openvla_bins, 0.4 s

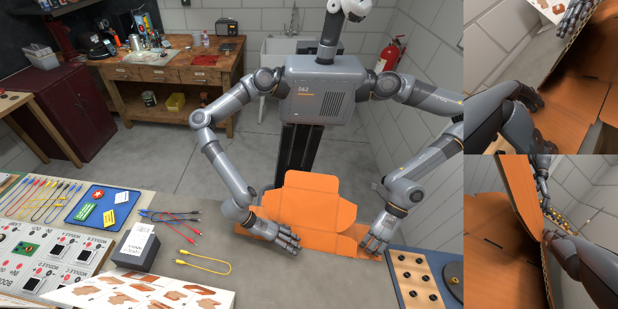R 157 327 853, 28 74 61, 87 7 -49, 26, tips 54 105 74, 33 142 96, 6 153 101, -22 144 97. L 503 310 813, 3 72 70, 65 -54 53, 65, tips 16 -4 123, 27 -86 125, 6 -86 125, -16 -86 121. Base. Camera 831, -4 -71 -70

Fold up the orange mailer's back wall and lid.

129 135 138 128 129 128 74 127 129 128 128 127 129 128 128 128 128 128 128 128 128 128 128 128 128 132 128 126 128 128 128 128 128 128 128 128 128 128 128 128 128
